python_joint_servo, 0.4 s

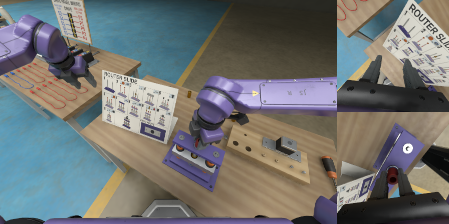R joints 133 44 70 132 92 96 129, 330 -107 236, 0 0 -100, -98 -20 0, 25. L joints 148 57 46 101 77 94 16, 545 331 315, 34 6 -94, 18 -98 0, 51. Torso joints 685. Base. Head 0 50. Camera 127 0 637, 64 0 -77, 0 -100 0
right.servo_j([2.324, 0.774, 1.225, 2.298, 1.597, 1.673, 2.246])
right.gripper.move(0.025)
left.servo_j([2.579, 0.992, 0.806, 1.758, 1.338, 1.639, 0.278])
left.gripper.move(0.051)
torso.move(0.685)
base.move(0.000, 0.000, 0.000)
head.move(-0.001, 0.872)

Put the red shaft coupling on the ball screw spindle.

right.servo_j([2.317, 0.774, 1.220, 2.304, 1.592, 1.662, 2.254])
right.gripper.move(0.020)
